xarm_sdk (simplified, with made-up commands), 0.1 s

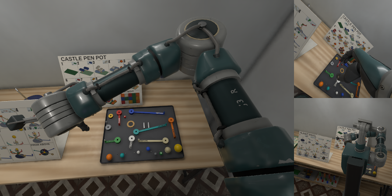R 390 183 270, -1 -1 -100, 99 15 -1, 43, tips 15 17 124, 24 74 126, 6 76 125, -10 41 66, -21 39 60. Base. Head -5 52. Camera 130 -7 704, 62 -5 -78, -8 -100 0
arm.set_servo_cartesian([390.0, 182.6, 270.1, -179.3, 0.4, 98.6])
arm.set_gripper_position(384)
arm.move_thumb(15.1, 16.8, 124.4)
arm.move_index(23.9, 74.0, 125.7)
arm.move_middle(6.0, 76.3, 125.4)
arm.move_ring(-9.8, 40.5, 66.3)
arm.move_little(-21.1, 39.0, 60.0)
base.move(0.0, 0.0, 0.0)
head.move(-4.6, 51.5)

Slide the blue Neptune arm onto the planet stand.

arm.set_servo_cartesian([432.4, 172.9, 232.9, -179.4, -0.2, 103.6])
arm.set_gripper_position(319)
arm.move_thumb(15.1, 18.8, 124.4)
arm.move_index(23.8, 70.0, 125.7)
arm.move_middle(6.0, 71.2, 125.4)
arm.move_ring(-9.8, 40.5, 66.2)
arm.move_little(-20.5, 38.3, 60.5)
base.move(-0.1, 0.2, 0.0)
